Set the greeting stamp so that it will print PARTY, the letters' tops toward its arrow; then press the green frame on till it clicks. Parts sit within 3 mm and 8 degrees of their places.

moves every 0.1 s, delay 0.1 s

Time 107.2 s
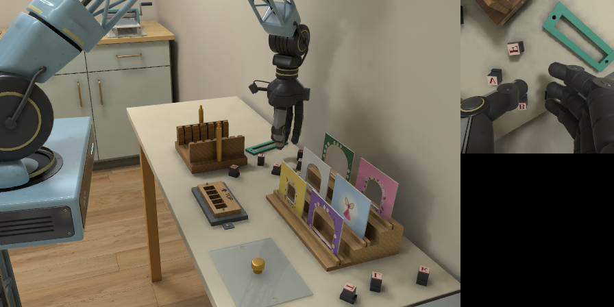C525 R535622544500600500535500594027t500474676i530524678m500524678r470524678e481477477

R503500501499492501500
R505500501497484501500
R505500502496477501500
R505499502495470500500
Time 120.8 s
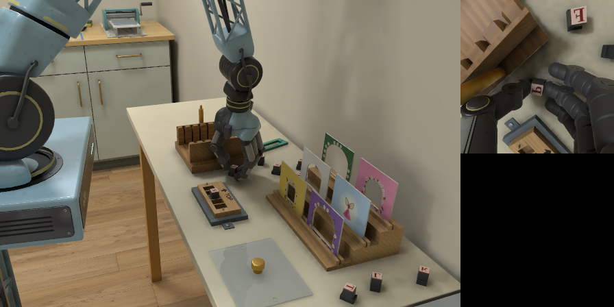C525 R501632521496599517591510461015t500479677i530524678m500518679r470524678e468462470

Rt500506498m500489497
Rt500507497m500487496
Rt500508497m500486495
Rt500509496m500485494
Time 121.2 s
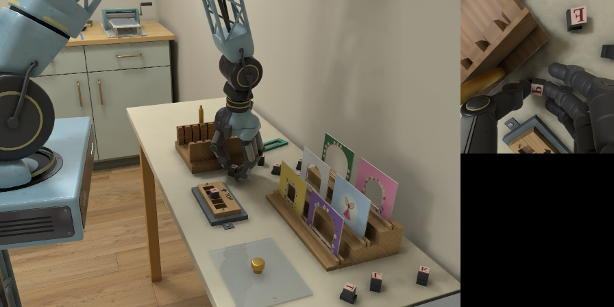C525 R501632521496599517591510461013t500480676i530524678m500517679r470524678e468462470

Rt500510497m500484494
hold
hold
R500491500
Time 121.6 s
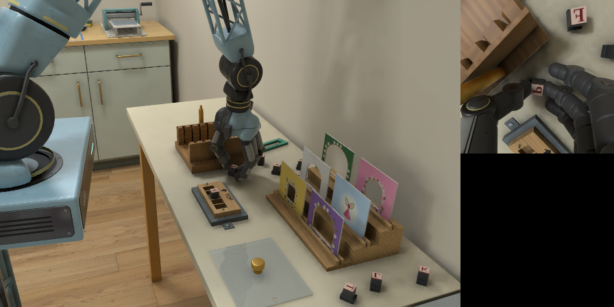C525 R501632521496599517591510461013t500481676i530524678m500517679r470524678e468462470

R500481498500499500500
R498466487500495499500
R496460474500488499500
R494467458500478499500
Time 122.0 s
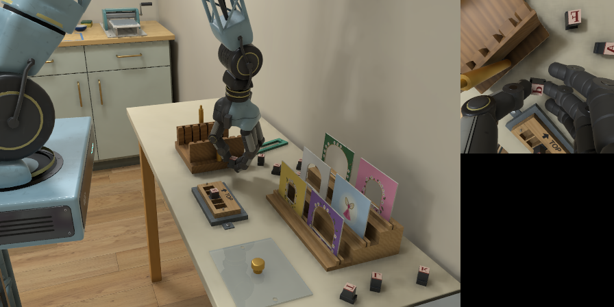C525 R500623518496599517593509465013t500481676i530524678m500517679r470524678e463457466

R492482447500470498500
R491493442500467498500
R491497443500467498500
R491501444500469498500
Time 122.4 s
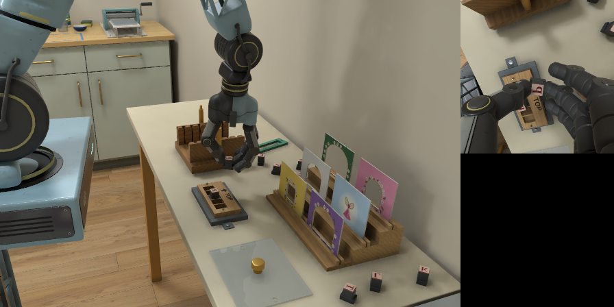C525 R497616496494599515600505506013t500481676i530524678m500517679r470524678e458448449

R491506446500470498500
R491509451500475499500
R495511468500485499500
R498511484
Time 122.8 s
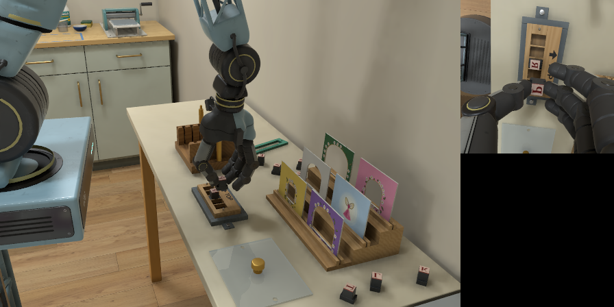C525 R493618475492599512590502544013t500481676i530524678m500517679r470524678e460446435

R499509495499499500500
R500505498
hold
hold
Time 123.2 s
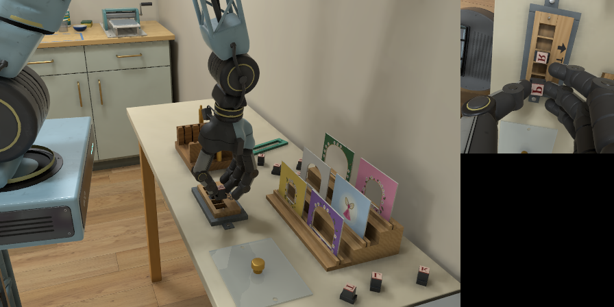C525 R493621473492599512589502546013t500481676i530524678m500517679r470524678e463448434

R500501499500501500500
R500504499500502500500
R500507499500503500500
R500510500500504500500
R500511500
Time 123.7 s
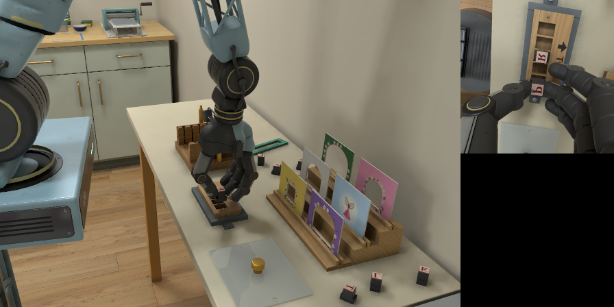C525 R493623473492599512590502543013t500481676i530524678m500517679r470524678e465449435

R500511500
R500508500
R500506500
hold
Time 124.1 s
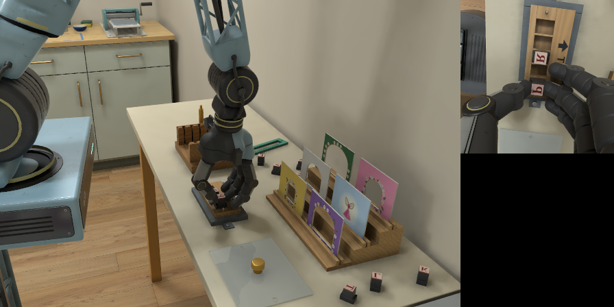C525 R493627473492599512591502541013t500481676i530524678m500517679r470524678e468451436

hold
Rt500501500m500497499
Rm500494497
Rt500491500m500504499
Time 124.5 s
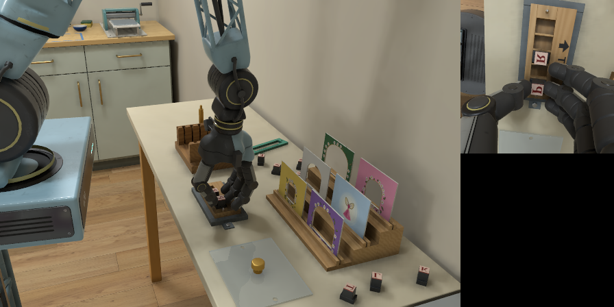C525 R493628473492599512591502541014t500480677i530524678m500518679r470524678e469452436

Rt500487498m500507498
Rt500489497m500508499
Rt500494499m500506500
Rt500501501m500502501
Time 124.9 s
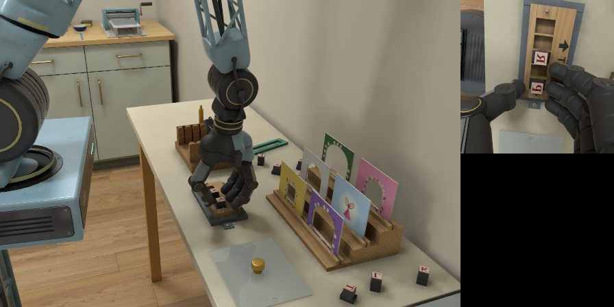C525 R493628473492599512591502541031t500469675i530524678m500524678r470524678e469452436

Rt500504501
Rt500504501m500499500
hold
hold
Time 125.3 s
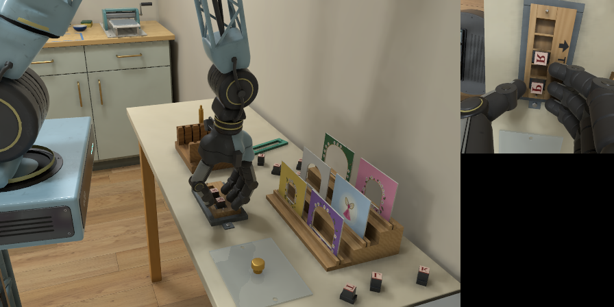C525 R493628473492599512591502541028t500473676i530524678m500525678r470524678e469452436

Rt500501500
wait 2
R500493500
R501485498
R505476490500499500500
R512472480500495500500
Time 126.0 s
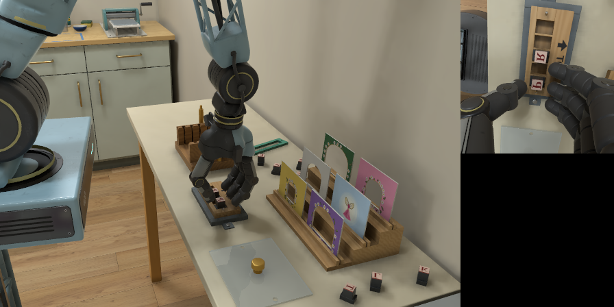C525 R493624472492599512591502541028t500473676i530524678m500525678r470524678e466450435

R520478466499483500500
R525489456498471499500
R527497453498464499500
R526499456499462498500
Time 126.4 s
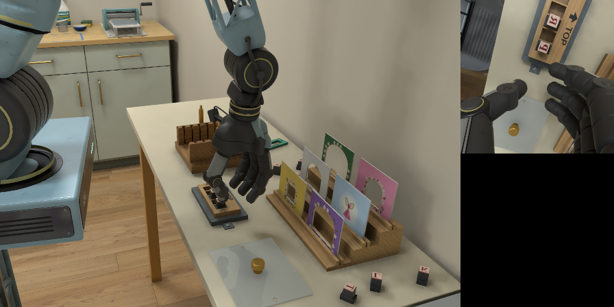C525 R502616457491599508576502565028t500473676i530524678m500525678r470524678e461446425

R526500458499461498500
R528501460499461497500
R529501461499461497500
R531500462500462497500
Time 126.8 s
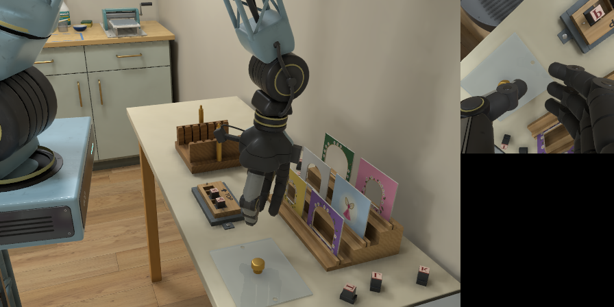C525 R513616440491600502529501596028t500473676i530524678m500525678r470524678e465448415

R532500463500462497500
R534501465500461497500
R535500467501461497500
R536500468501462497500
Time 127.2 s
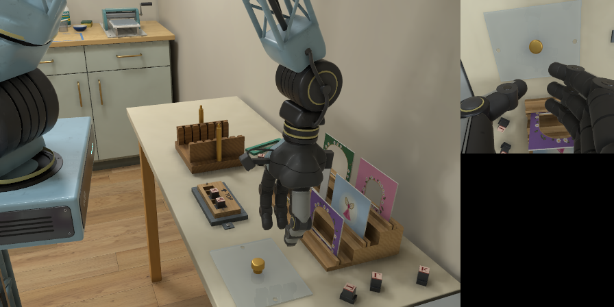C525 R526616424495600498474500597028t500473676i530524678m500525678r470524678e469451404

R538501468502462497500
R538503469502462497500
R538506470502469498500
R535510472501478498500
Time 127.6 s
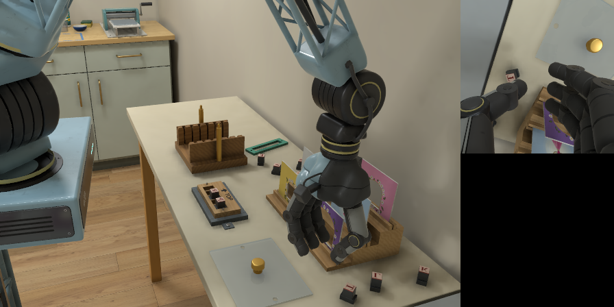C525 R542617411499600499428500570028t500473676i530524678m500525678r470524678e473458388

R524513481501488499500
R511513491
R503508498
hold
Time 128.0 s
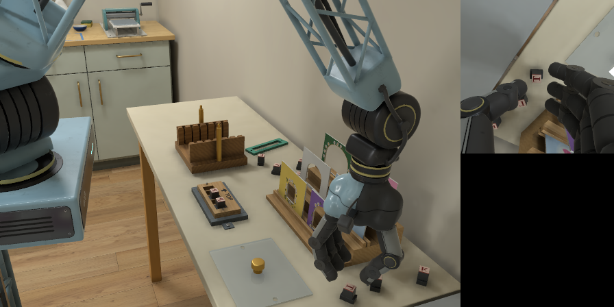C525 R551622404499600500419499558028t500473676i530524678m500525678r470524678e480466379

hold
hold
R500505501
R501510502499499500500
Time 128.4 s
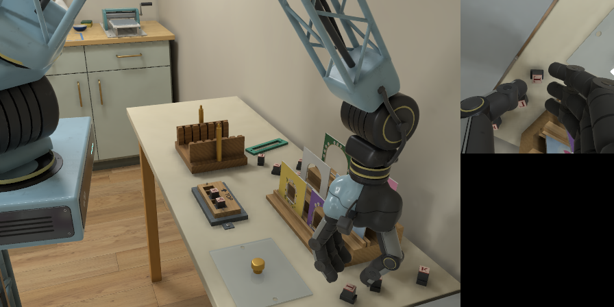C525 R551622404500600500419500558028t500473676i530524678m500525678r470524678e480466379

R501518502499498500500
R501522501
R500521500500499499500
R500514500
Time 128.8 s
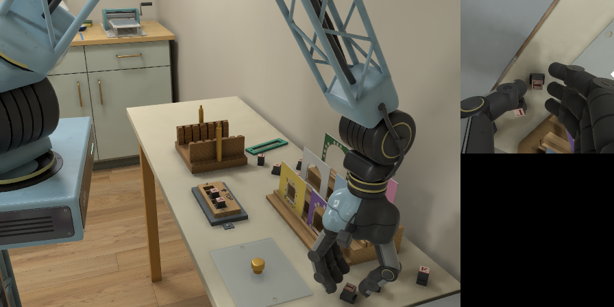C525 R551630405500600500418500557028t500473676i530524678m500525678r470524678e484469380

R499507500
hold
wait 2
Rt500508500m500491500
hold
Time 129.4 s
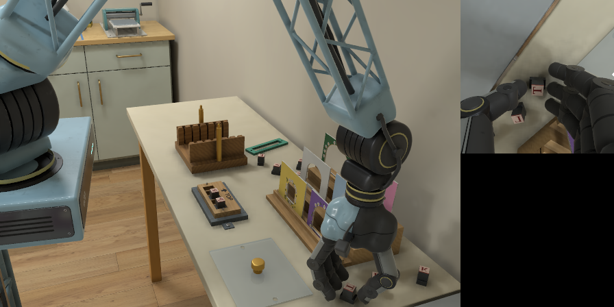C525 R551633405501600499417501556028t500473676i530524678m500524678r470524678e486471380

Rm500492500
Rm500496500
Rt500504500m500494499
Rt500506499m500491498
Rt500508498m500489497
Rt500509498m500487496
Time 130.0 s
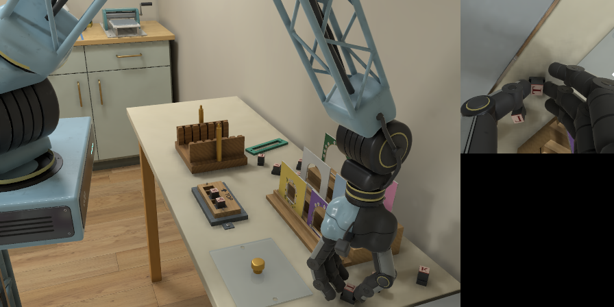C525 R551632405501600499417501556013t500480677i530524678m500517679r470524678e486471380

Rt500510497m500486495
Rt500510496m500485494
hold
hold
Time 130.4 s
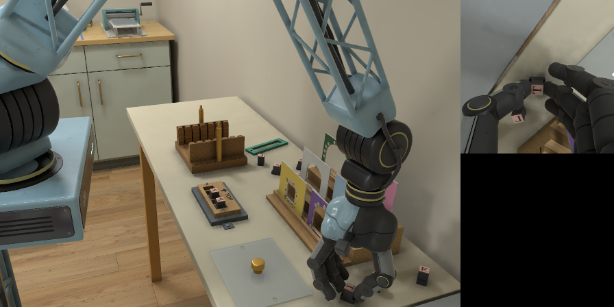C525 R551632405501600500417501556013t500481677i530524678m500517679r470524678e486471380

R500492500
R499482502
R492467508500499500500
R483460516500497500500
